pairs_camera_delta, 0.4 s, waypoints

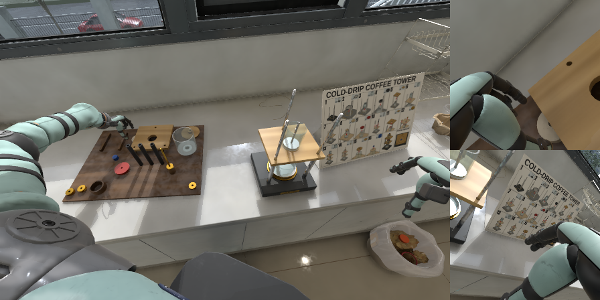R 355 79 346, 4 64 77, 38 -72 58, 81, tips 13 -10 103, 18 89 104, 3 90 105. L -436 -82 789, 22 62 75, 0 77 -64, 37, tips 13 -5 104, 13 -74 105, 6 -37 62. Base. Head 22 45. Camera 1384, -4 -64 -77

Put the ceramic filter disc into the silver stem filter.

R: position x=+0 y=+0 z=+0 thumb thumb_x=+0 thumb_y=+0 thumb_z=+0 index index_x=+0 index_y=+0 index_z=+0 | L: position x=+5 y=+25 z=+39 grip=-1 thumb thumb_x=+0 thumb_y=+0 thumb_z=+0 index index_x=+0 index_y=+0 index_z=+0 middle middle_x=+0 middle_y=+0 middle_z=-1 | base forward=+0 left=+0 turn_left=+0.0
